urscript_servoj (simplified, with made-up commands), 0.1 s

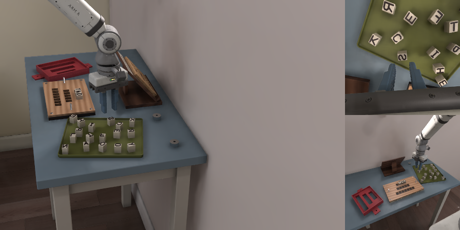R joints 1 31 107 0 43 69, 574 -12 921, 0 1 -100, -95 -32 0, 26. Torso joints 496. Base. Camera 368 -1226 1596, 28 82 -49, 95 -30 5
servoj([0.0257, 0.5344, 1.8642, 0.0079, 0.7476, 1.2105])
rq_move(195)
set_torso([0.496])
set_base([0.000, 0.000, 0.0000])

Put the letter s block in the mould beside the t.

servoj([0.0397, 0.5541, 1.8576, 0.0035, 0.7329, 1.1887])
